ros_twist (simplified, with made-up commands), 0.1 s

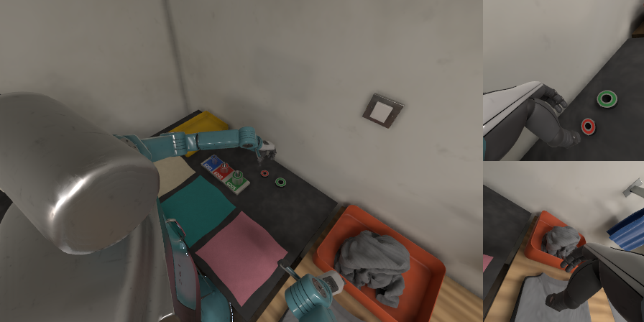R 470 -170 177, 0 0 -100, 100 0 0, 60, tips 15 9 124, 21 84 125, 4 84 125. L 561 374 111, 0 0 -100, -96 -29 0, 54, tips 15 -12 125, 21 -81 125, 4 -81 126. Base. Camera 205 -214 903, 24 60 -76, 93 -36 1

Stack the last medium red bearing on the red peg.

right_twist: {linear: {x: 0.000, y: 0.000, z: 0.000}, angular: {x: 0.00, y: 0.00, z: 0.00}}
right_gripper: {position: 0.060}
right_thumb: {thumb_x: 0.000, thumb_y: 0.000, thumb_z: 0.000}
right_index: {index_x: 0.000, index_y: 0.000, index_z: 0.000}
right_middle: {middle_x: 0.000, middle_y: 0.000, middle_z: 0.000}
left_twist: {linear: {x: 0.014, y: -0.004, z: -0.171}, angular: {x: 0.00, y: 0.00, z: 0.00}}
left_gripper: {position: 0.054}
left_thumb: {thumb_x: 0.000, thumb_y: 0.000, thumb_z: 0.000}
left_index: {index_x: 0.000, index_y: 0.000, index_z: 0.000}
left_middle: {middle_x: 0.000, middle_y: 0.000, middle_z: 0.000}
cmd_vel: {linear: {x: 0.000, y: 0.000}, angular: {z: 0.00}}
